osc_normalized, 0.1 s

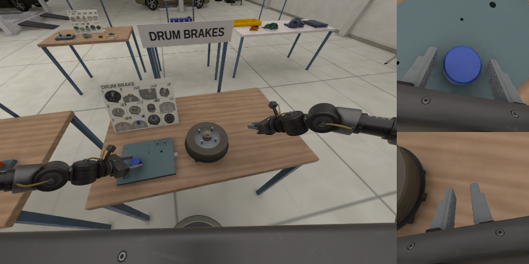R 577 -289 136, 60 36 -72, 51 -86 0, 22. L 434 313 33, 54 -44 -72, -63 -77 0, 70. Base. Head -1 51. Camera 126 -1 646, 63 -1 -78, -2 -100 0

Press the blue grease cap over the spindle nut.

[0.000, 0.000, 0.000, 0.000, 0.000, 0.000, 0.61, 0.001, -0.004, -0.005, 0.000, 0.000, 0.000, -0.27, 0.000, 0.000, 0.000, 0.000, 0.000]
